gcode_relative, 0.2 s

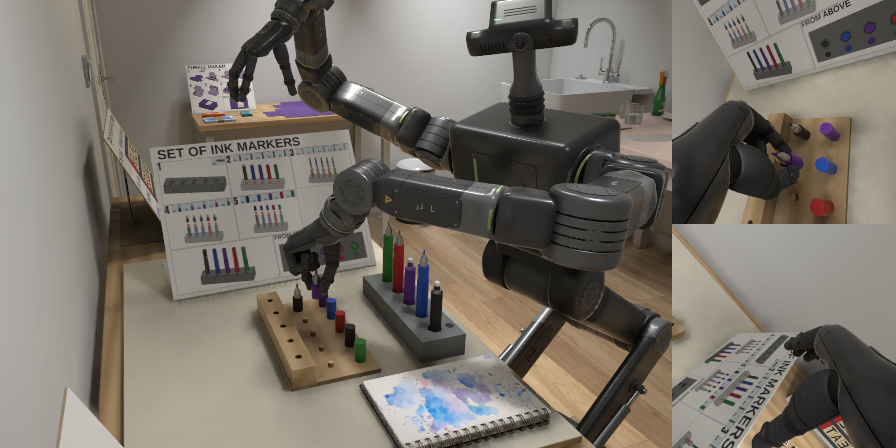R 449 -339 372, 0 0 -100, 100 0 0, 96, tips 15 -12 123, 21 106 124, 4 106 125, -13 107 122, -28 104 102. L 536 -47 91, 1 0 -100, -31 95 0, 4, tips 15 -34 124, 15 -61 125, 7 -45 63, -10 -42 56, -22 -41 51. Base. Camera 1026 709 536, -54 -77 -35, -81 58 -2

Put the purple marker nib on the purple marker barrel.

T2 G91 G1 X-17.9 Y11.6 Z16.3 A0.0 B-0.1 C7.6 S0.5
